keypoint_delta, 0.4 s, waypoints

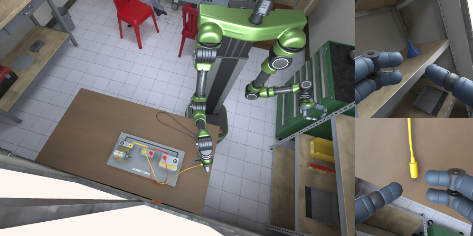R 213 1167 224, 0 100 0, -30 0 95, 24, tips 0 -21 130, 12 20 131, -12 20 130. L 935 972 465, 34 -12 -93, -82 44 -36, 24, tips 0 21 129, 12 -20 131, -12 -20 131. Base. Camera 2095, 4 91 42, 100 -4 0

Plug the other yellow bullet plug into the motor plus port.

R502569499501500495499501504t500500500i500500500m500500500 L500500500504498501496502498t500500500i500500500m500500500 B500500500
